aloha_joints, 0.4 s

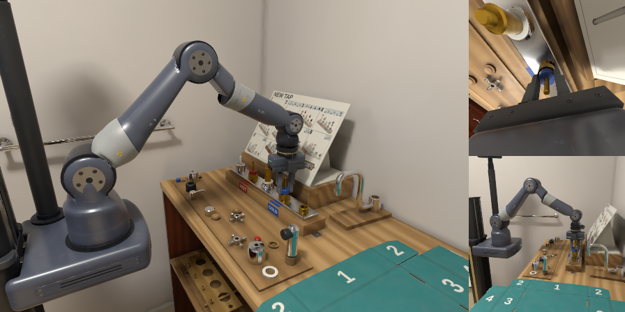R joints 5 53 64 0 63 96, 616 -53 85, 0 0 -100, 98 -19 0, 30. Torso joints 550. Base. Camera 51 -730 510, 46 82 -34, 87 -49 -1
[0.096, 0.923, 1.121, -0.001, 1.098, 1.670, 0.27, 0.550, 0.000, 0.000, 0.000]

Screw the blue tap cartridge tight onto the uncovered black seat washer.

[0.097, 0.924, 1.123, 0.002, 1.096, 2.622, 0.01, 0.550, 0.000, 0.000, 0.000]
